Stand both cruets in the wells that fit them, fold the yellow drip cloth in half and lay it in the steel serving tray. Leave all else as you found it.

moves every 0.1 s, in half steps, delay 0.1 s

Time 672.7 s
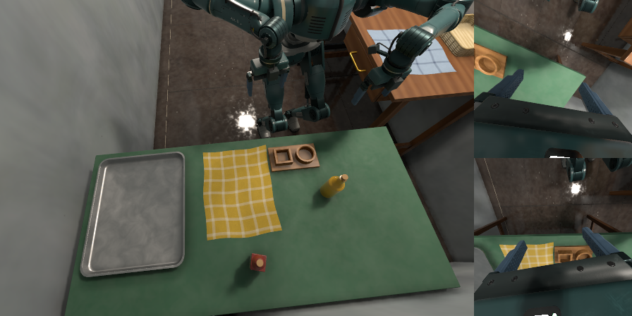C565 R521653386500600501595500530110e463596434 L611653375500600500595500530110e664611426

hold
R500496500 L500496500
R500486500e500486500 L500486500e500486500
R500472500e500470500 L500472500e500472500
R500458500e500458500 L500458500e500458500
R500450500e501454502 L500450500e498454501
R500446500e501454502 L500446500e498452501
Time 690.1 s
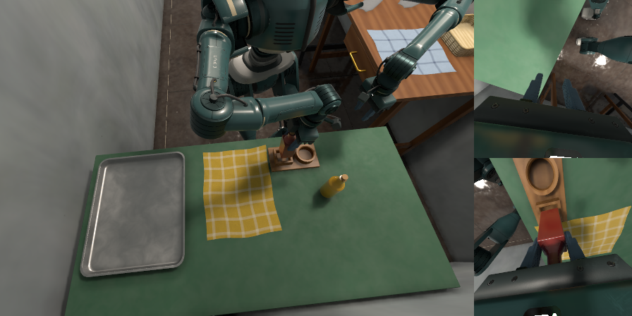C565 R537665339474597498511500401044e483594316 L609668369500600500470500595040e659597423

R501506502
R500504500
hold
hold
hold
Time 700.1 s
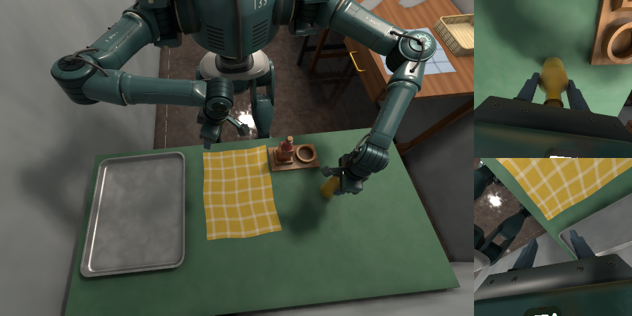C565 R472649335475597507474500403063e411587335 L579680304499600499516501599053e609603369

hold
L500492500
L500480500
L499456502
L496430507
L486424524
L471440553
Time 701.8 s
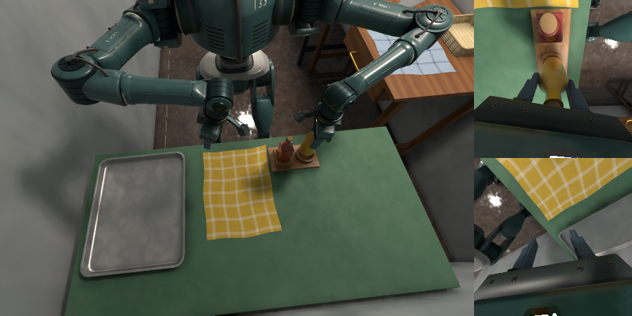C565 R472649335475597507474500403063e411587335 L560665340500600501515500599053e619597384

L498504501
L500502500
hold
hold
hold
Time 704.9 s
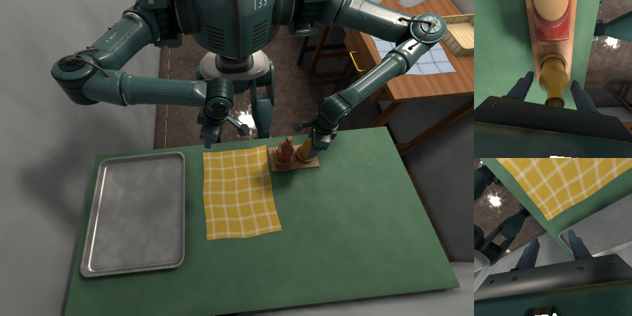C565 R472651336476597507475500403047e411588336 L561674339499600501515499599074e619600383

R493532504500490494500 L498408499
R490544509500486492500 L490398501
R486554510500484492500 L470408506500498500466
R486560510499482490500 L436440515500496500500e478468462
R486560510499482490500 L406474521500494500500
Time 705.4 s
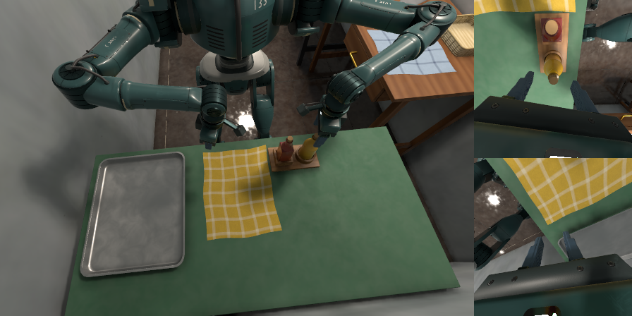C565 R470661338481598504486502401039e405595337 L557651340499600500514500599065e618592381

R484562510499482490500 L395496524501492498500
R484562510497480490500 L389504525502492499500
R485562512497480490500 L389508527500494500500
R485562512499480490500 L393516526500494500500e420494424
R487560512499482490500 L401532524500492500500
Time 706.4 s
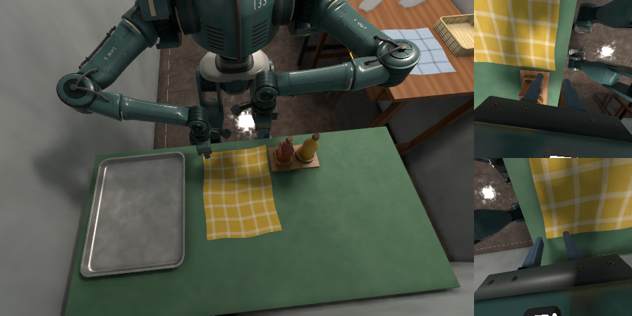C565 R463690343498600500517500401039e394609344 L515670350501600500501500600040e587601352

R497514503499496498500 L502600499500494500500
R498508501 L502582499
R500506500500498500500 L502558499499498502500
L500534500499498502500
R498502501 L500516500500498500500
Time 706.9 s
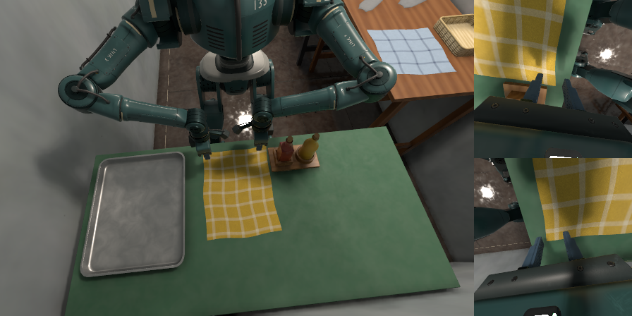C565 R462693344499600500520500402039e393610345 L515692350500600500498500600040e586613352

R498502501499500498500 L500508500
L500504500
L500502500
hold
hold
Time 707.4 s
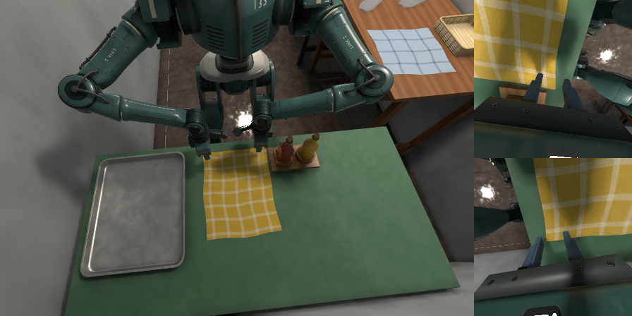C565 R462693344500600500520500402039e393610345 L515694350500600500497500600040e585613352

R499508502500502500500 L501508496498502501500
R497518505498504501500 L502516491498504501500
R495526505498506501500 L504524491498506501500
R497528503498504501500 L503526489496506501500
R499526502 L502524493
R499518502 L501518498
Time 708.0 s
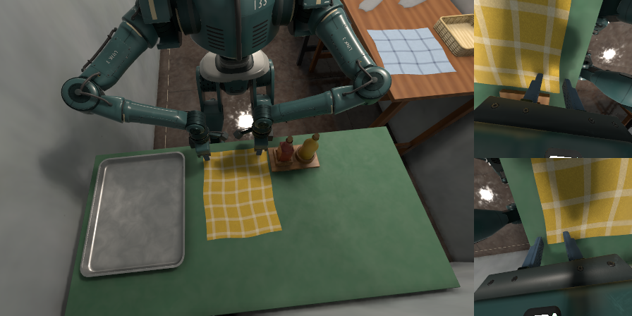C565 R462699345500600499517499401039e393614346 L515699348500600498501502600040e585616353

R500510500 L500510500
R500508500500502500500
hold
hold
R500506500502500499460 L498508501502500499490
R502506499 L498508501502500499490
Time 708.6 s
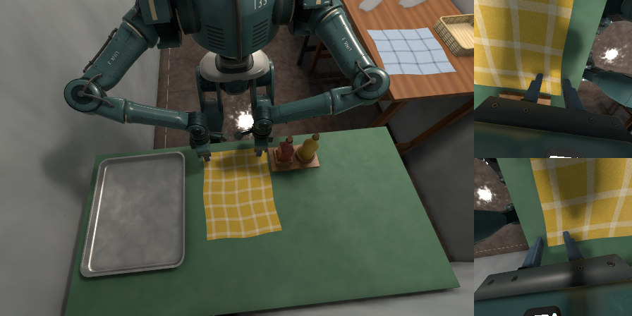C565 R462699345500600498517498401040e393614346 L515699348500600497501503600039e585616353

L497506503502500499490
R502506508 L496506507502500501490
R503506510502500499500 L496506509502500501490
L498508507502500501490
L498508507504500499491
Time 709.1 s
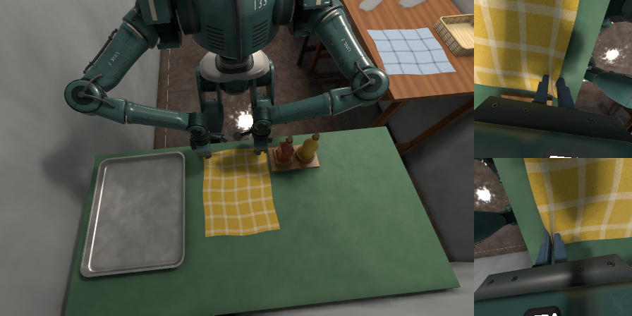C565 R462699344500600497517497401002e394614346 L515699347500600496501504600013e584616352

L498508509504500499494
hold
hold
hold
R502494499 L502496499
R503478489 L501480489502502501500
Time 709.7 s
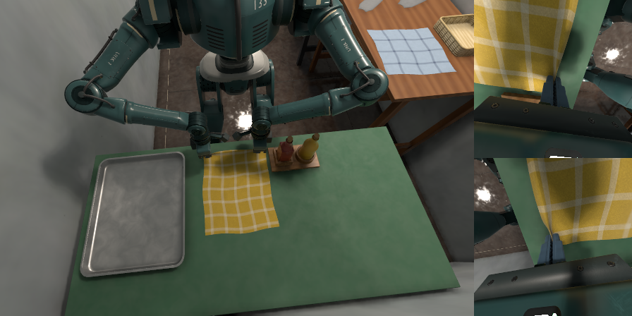C565 R462699344500600497517497401002e394614346 L514699347500600497501503600003e584616352

R504454468500502500500 L503456466
R503438450498502499500 L503438450e507456494
R506434434494502500500 L506434434496500499500e504448493
R505438424492500500500 L505440424492500500500
R506448414489500499500e512462489 L508450411489500499500
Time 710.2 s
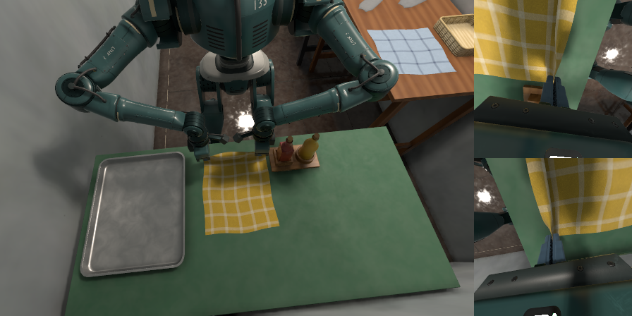C565 R463686333500600495516495401002e393606344 L515686336500600495502505600003e585606351

R508458405487500499500e512472489 L508462405487500499500
R507472401485500500500e519484487 L507474401485500500500
R509486399483500498500 L508486397485500498500
R508500397483500498500 L508500397485500498500
R507514399485500500500 L509514399485500500500
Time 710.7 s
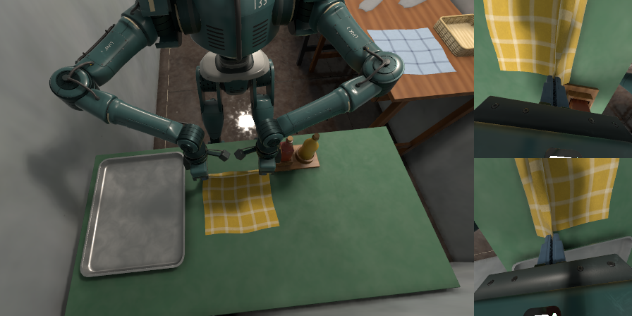C565 R465678307501599484516484403002e398602341 L517678310501599484502516599003e581603349

R507526399485500500500 L509528399484500500500
R508536405485500498500 L508538405485500498500
R507544416485500498500 L507544416485500498500
R504548429487500499500 L504550429487500499500
R504552443490500501500 L504554443490502501500
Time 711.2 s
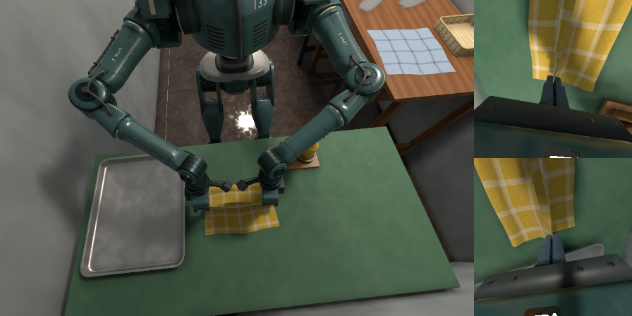C565 R467687283502596472515472405002e409609337 L519687286502596472501528596003e571610346

R504552453492500500500 L502554454492500500500
R503546466494500500500 L503546466494500500500
R503536479496500499518 L500536477496500499517
R499520490 L499520490
hold
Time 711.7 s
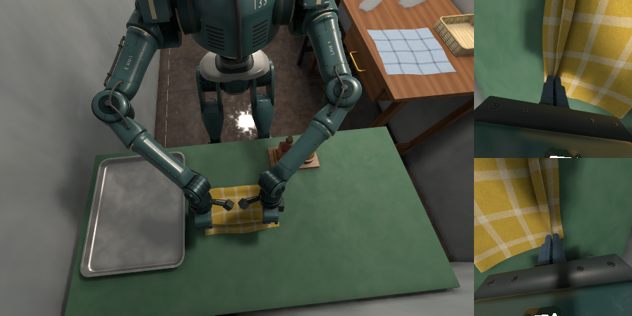C565 R468698273502595467515468407008e415615336 L520698276502594467502533594009e564617346

hold
R499502498 L501510502
R501500487 L501508489
R501494473500500500520 L502502477502500499520
R503472470 L503478470
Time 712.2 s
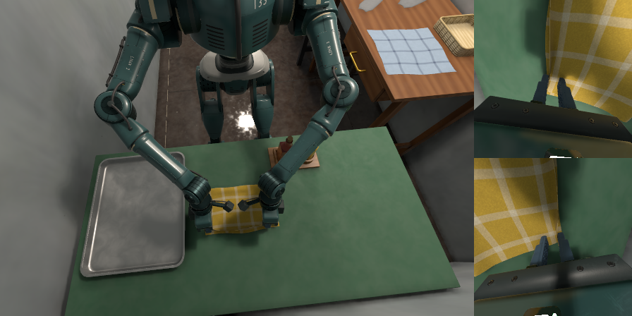C565 R468697271502594467515467407021e417615335 L520697274502594467502533594020e561617346

R501448481502500499500 L504454482502500499500
R498446525511500501500 L498448525509500502500
R494466572519500501500e466466503 L496464573519500501500
R493492605525500502500 L494492605527500501500
R489512617530500503500 L494512617532500502500
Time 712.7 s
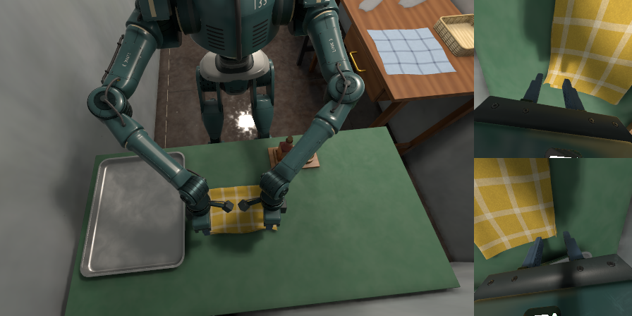C565 R468688277502597476516476404040e411608336 L520688280501597476502524597039e569611346

R491522614532500502500 L493520616532500502500
R491520601530500503500 L494518605530500503500e529498509
R493514574521500503500 L496514578521500503500e518500506
R495510551515500500500 L497508550515500500500
R497508528508500500500 L497506530508500500500
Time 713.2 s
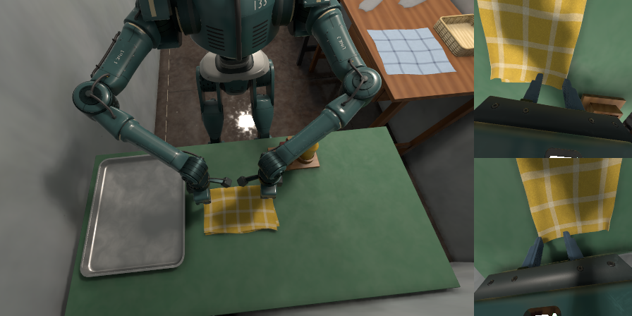C565 R465691302500600498516498401040e405609338 L518692305500600498502502600039e575612348

R500506515506500500500 L498504515
R500502508 L500502508502500501500
hold
L501500502502500499500
hold
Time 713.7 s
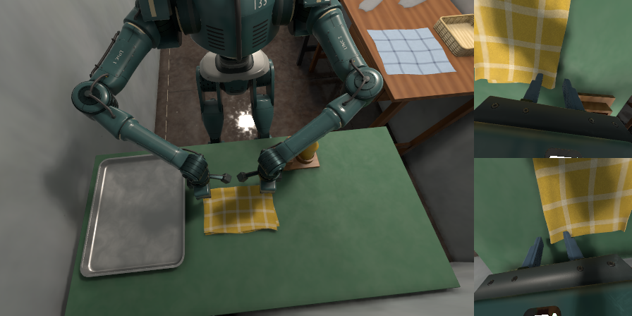C565 R465692305500600501516501401040e404609339 L518692308499600501502499600039e576612348

hold
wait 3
L498500499
hold
hold
hold
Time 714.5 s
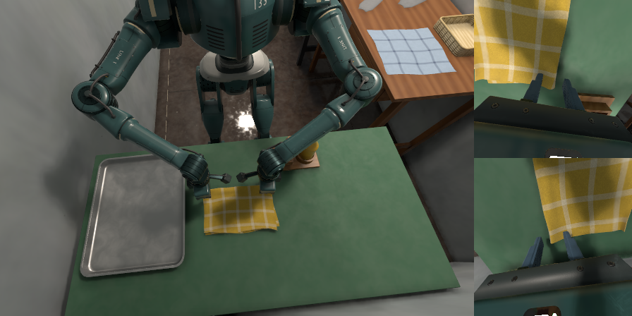C565 R465692305500600501516501401040e404609339 L518692308500600502502498600039e576612348

R500510500498498501500 L501510498498498501500
R500520500496498499500 L501520496496496499500
R500528500494498500500 L503528495494496500500
R499530498494498500500 L501530496494498500500
R500528500 L501526498496498499500
R500520500 L499518498
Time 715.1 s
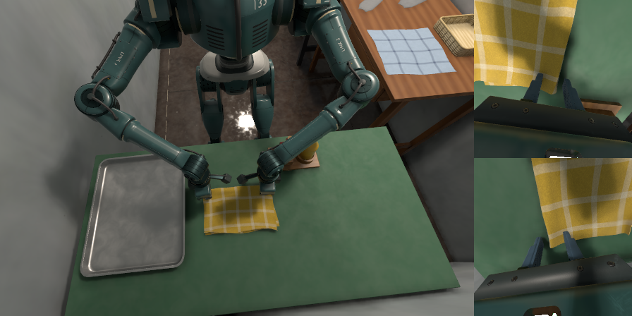C565 R465698305500600497518497402040e405612339 L518698307500600498500502600039e575615348

R500510500 L500510500
hold
hold
R500504500502498499460 L500508500502500499461
R502506499
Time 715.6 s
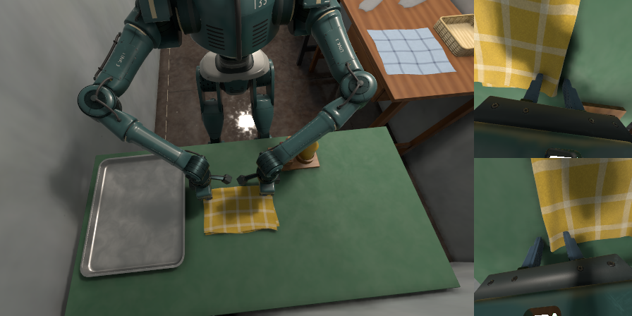C565 R465700305500600497518497402040e405613339 L518699307500600496499504600039e574615348

L499508502
L497508505
R502506506 L497508503
hold
hold
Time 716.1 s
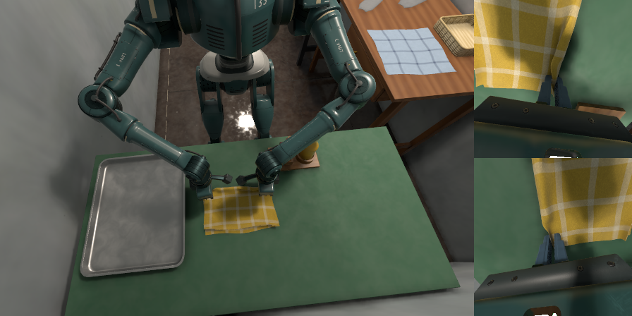C565 R466699305501600497519497402002e406613339 L517699306500600496499504600003e574615348

hold
R499508498
R499504498 L503506503
R499492498498502501500 L503496503500500500500
R499472498494502500500 L503480503498502501500
R500438500487504499500 L502450501492502500500
R500408500484504500500 L500422500485504500500
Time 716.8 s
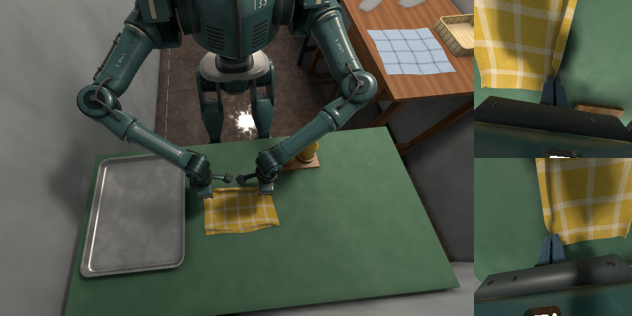C565 R466696305501600494517494402002e403610339 L518696307500600495500505600002e576613348

R500390500481504499500 L499404498483504498500
R502386499481506499500e473440509 L501400498483504498500
R502384499479506499500 L499396498483504498500
R501384498479504499500 L499396498481504499500
R499394480477502500500 L500398494481504499500
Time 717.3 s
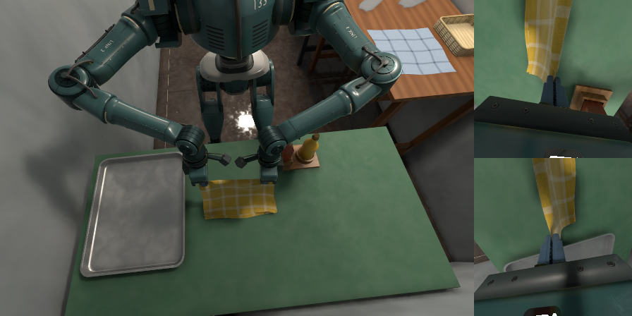C565 R466667305501597476513476404002e396595342 L517671306500598479503521598002e583598350

R500404454475498498500 L498400484479504497500
R500438421476490496500 L497422466478496495500
R501468394478480493500 L494446446478486493500
R500492382478476495500e509508494 L492472430478480493500
R501498380478476495500e516508490 L493488419476476494500
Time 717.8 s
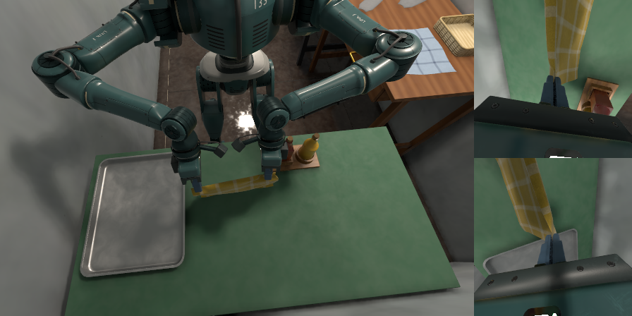C565 R466650287507590458520457412002e396592342 L517650298505592461500539592002e580589349

R502500382478476495500e521516486 L494498413476474494500
R502502382478476495500e523522486 L493500409476472494500
R502504382478476493500e532520481 L491502409476472494500
R502502382478476493500e538526480 L493502411476474494500
R501502386478478495500 L494502415478476493500
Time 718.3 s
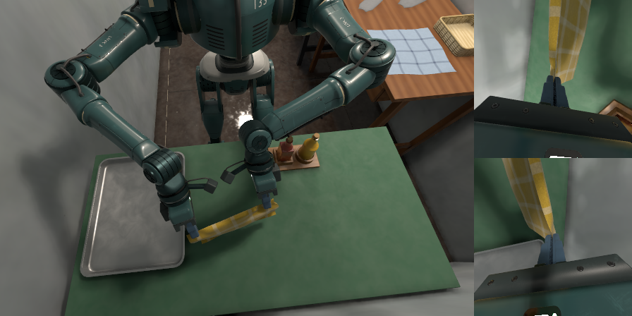C565 R467650256522581445535441427002e404596338 L514649275521582446482557580002e563591344

R502502396481480497500 L494500423478478493500
R500502421485484498500 L494500444482484496500
R499502451489490497500 L497502466489490497500
R500502475 L502502483
L501502496
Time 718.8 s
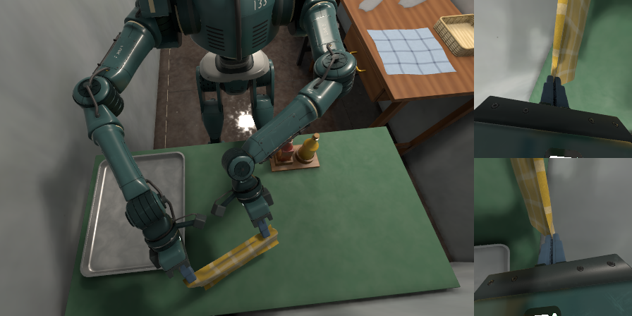C565 R468650236533573440542431440002e414603334 L513649260533573440474568568002e550595343

R499500498 L500500500500498500500
hold
hold
L502502501
hold
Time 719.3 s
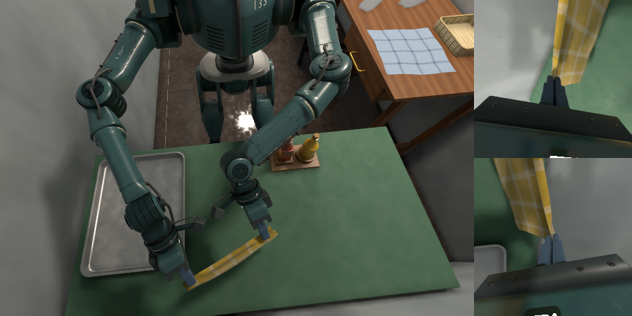C565 R468650235533572439542431441002e414603334 L513649260533573440473569568002e549595343

hold
hold
B500498492
B501494478
B502490461
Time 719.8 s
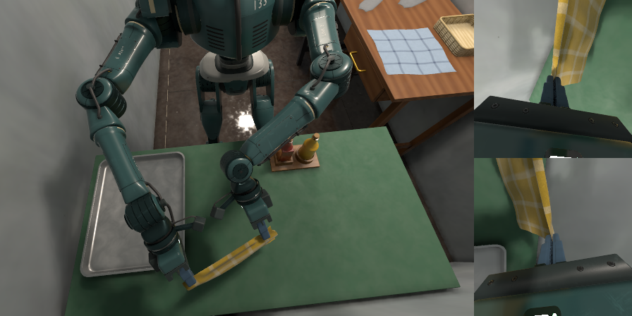C565 R465650235532572439541431440002e411603336 L511650260532573439474568568002e547595341

B502486446
B502484435
B502482430
B502482429
B501483434
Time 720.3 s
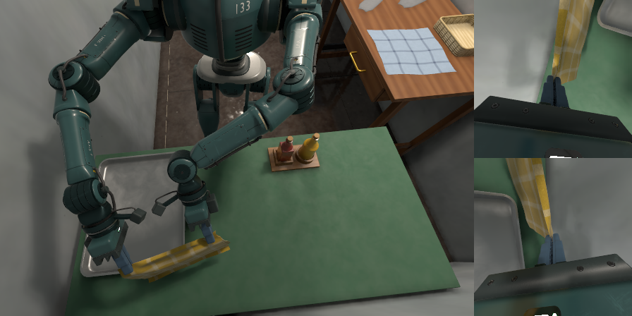C565 R417650244519572433527431433002e384603355 L467650258519573434489568572002e517595329

B501486443
B501489456
B501493472
B501497488
hold
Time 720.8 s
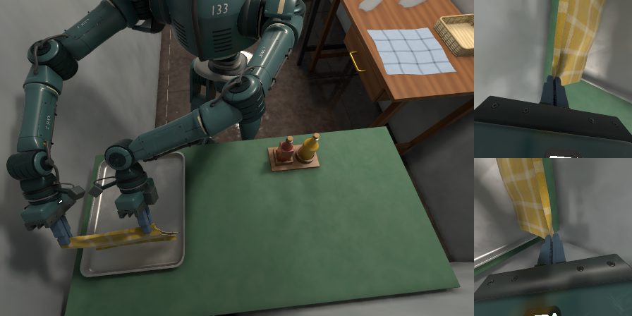C565 R382650258508572431516431429002e370603370 L433650264508573432501569573002e498595326

hold
hold
hold
hold
hold
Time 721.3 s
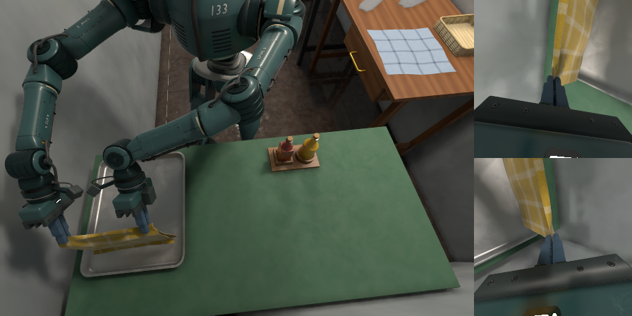C565 R382650258507572431516431429002e370603370 L434650264508573432501569573002e499595326

R500500500 L500500500
hold
hold
hold
hold
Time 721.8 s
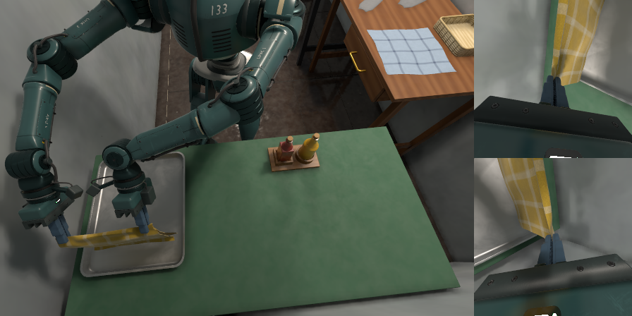C565 R382650258507572431516431429002e370603370 L433650264508573432501569573002e499595326

hold
hold
hold
hold
hold
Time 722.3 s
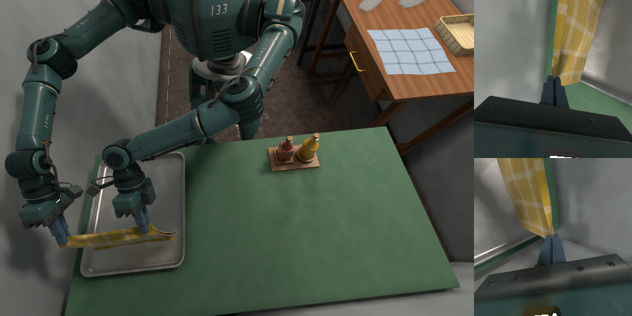C565 R382650258507572431516431429002e370603370 L433650264508573432501569573002e499595326

hold
hold
hold
hold
hold
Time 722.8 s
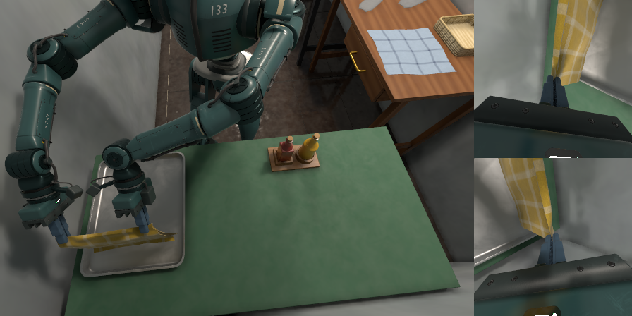C565 R382650258507572431516431429002e370603370 L433650264508573432501569573002e499595326

hold
hold
hold
hold
hold
